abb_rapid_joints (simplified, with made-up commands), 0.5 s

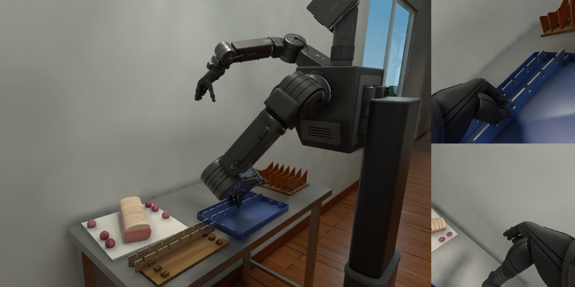R joints 123 4 -110 81 -90 69 -102, 565 69 484, 0 0 -100, 100 0 0, 81, tips 13 -10 103, 18 89 104, 3 90 105, -11 90 102, -24 88 86. L joints 32 29 -84 100 -6 -58 82, 420 15 42, 7 -14 -99, -98 19 -9, 0, tips 13 -33 105, 18 -46 106, 3 -44 105, -11 -41 102, -23 -40 92. Torso joints 921. Base. Camera -287 907 572, 67 -71 -23, -73 -69 2
T_ROB_R: MoveAbsJ [123.4,3.9,-110.3,80.9,-90.4,69.2,-102.3], v10, fine, tool0;
T_ROB_R: g_MoveTo 80.6;
T_ROB_R: Set_thumb [12.5,-10.3,103.3];
T_ROB_R: Set_index [17.7,89.0,104.3];
T_ROB_R: Set_middle [3.3,89.6,105.3];
T_ROB_R: Set_ring [-10.5,89.9,102.2];
T_ROB_R: Set_little [-23.7,87.8,85.8];
T_ROB_L: MoveAbsJ [31.9,28.9,-83.8,100.0,-6.0,-57.5,82.2], v10, fine, tool0;
T_ROB_L: g_MoveTo 0.0;
T_ROB_L: Set_thumb [12.9,-32.5,104.7];
T_ROB_L: Set_index [17.9,-45.8,105.7];
T_ROB_L: Set_middle [3.4,-43.6,105.4];
T_ROB_L: Set_ring [-10.6,-41.2,102.3];
T_ROB_L: Set_little [-23.4,-39.6,92.2];
Set_torso [921.1];
Set_base [0.0,0.0,0.0];

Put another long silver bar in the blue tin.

T_ROB_R: MoveAbsJ [123.4,3.8,-110.3,80.7,-90.4,69.2,-102.4], v10, fine, tool0;
T_ROB_L: MoveAbsJ [31.5,28.5,-83.8,98.5,-6.2,-56.4,82.4], v20, fine, tool0;
T_ROB_L: Set_thumb [13.0,-31.6,104.7];
T_ROB_L: Set_index [17.8,-46.8,105.7];
T_ROB_L: Set_middle [3.3,-44.6,105.3];
T_ROB_L: Set_ring [-10.6,-42.2,102.3];
T_ROB_L: Set_little [-23.4,-40.6,92.2];
Set_base [0.0,0.1,0.0];
